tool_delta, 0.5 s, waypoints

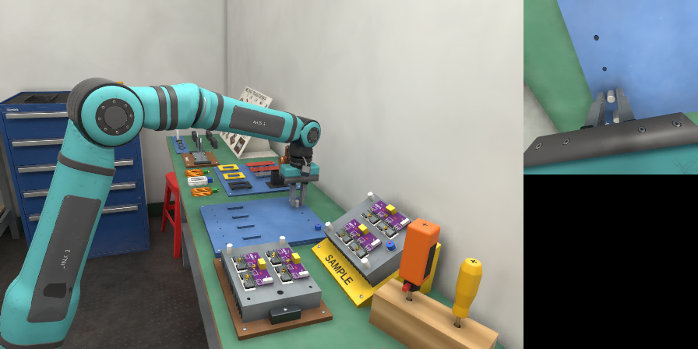R 126 479 1024, -1 100 0, -95 -1 -30, 20. Base. Camera 497, 1 36 93, 100 -3 0

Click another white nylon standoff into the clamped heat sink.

R500500501501500500480 B500500500
